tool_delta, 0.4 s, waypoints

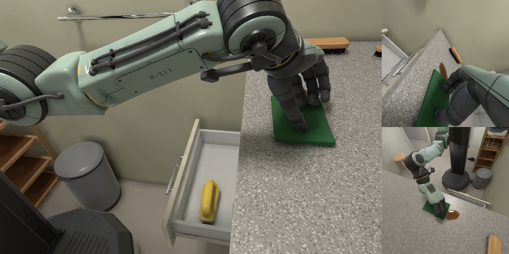R 193 298 379, 40 90 -14, 45 -6 89, 56, tips 19 18 149, 28 93 150, 5 93 150, -16 94 145. Camera 1231, -6 64 76, 100 9 0

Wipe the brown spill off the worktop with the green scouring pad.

R519571497500500500502t502500500i500504500m500501500r500501500
